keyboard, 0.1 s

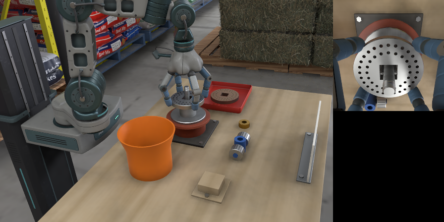R 27 479 945, 0 100 0, 94 0 33, 101, tips 0 -60 157, 60 0 157, 0 60 157, -60 0 157. Base. Camera 605, -4 48 87, 100 8 0

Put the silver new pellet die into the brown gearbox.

> f4 x14
